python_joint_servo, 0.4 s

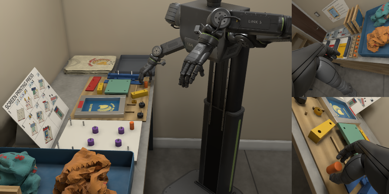R joints -62 4 49 103 86 -39 -61, 45 -483 50, 0 0 -100, 97 -26 0, 37, tips 13 14 105, 20 63 106, 5 64 105, -8 34 56, -18 33 50. L joints 139 66 -121 115 86 -69 48, 500 286 492, 0 0 -100, -100 0 0, 81, tips 13 10 103, 18 -89 104, 3 -90 105, -11 -90 102, -24 -88 86. Torso joints 920. Base. Camera 1245 927 962, -57 -67 -48, -76 65 -2
right.servo_j([-1.077, 0.074, 0.856, 1.795, 1.493, -0.689, -1.063])
right.gripper.move(0.037)
right.move_thumb(0.013, 0.014, 0.105)
right.move_index(0.020, 0.063, 0.106)
right.move_middle(0.005, 0.064, 0.105)
right.move_ring(-0.008, 0.034, 0.056)
right.move_little(-0.018, 0.033, 0.050)
left.servo_j([2.424, 1.153, -2.119, 2.002, 1.496, -1.213, 0.840])
left.gripper.move(0.081)
left.move_thumb(0.013, 0.010, 0.103)
left.move_index(0.018, -0.089, 0.104)
left.move_middle(0.003, -0.090, 0.105)
left.move_ring(-0.011, -0.090, 0.102)
left.move_little(-0.024, -0.088, 0.086)
torso.move(0.920)
base.move(0.000, 0.000, 0.000)

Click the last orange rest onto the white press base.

right.servo_j([-1.053, 0.077, 0.844, 1.761, 1.493, -0.680, -1.088])
right.gripper.move(0.020)
right.move_thumb(0.013, 0.023, 0.105)
right.move_index(0.020, 0.052, 0.106)
right.move_middle(0.005, 0.055, 0.105)
